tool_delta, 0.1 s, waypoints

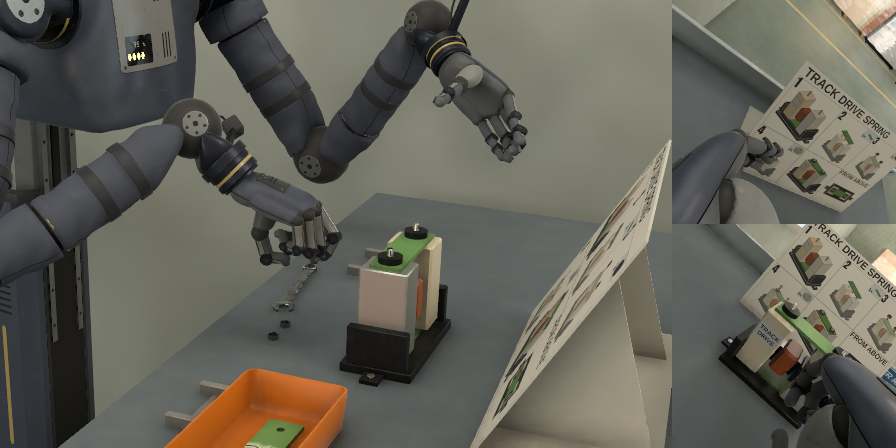R -30 489 1286, 16 99 -1, 97 -16 -19, 12, tips 17 28 107, 17 66 107, 6 43 74, -10 41 66, -21 39 59. L 200 320 1407, -22 33 -92, -90 -44 5, 96, tips 15 12 123, 21 -106 124, 4 -106 125, -13 -107 122, -28 -104 102. Base. Camera 585, 1 32 95, 100 -3 0

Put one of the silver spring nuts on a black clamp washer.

R471463546518497501499t500500500i500500500m500500500r500499500l500500500 L501499500 B500500500
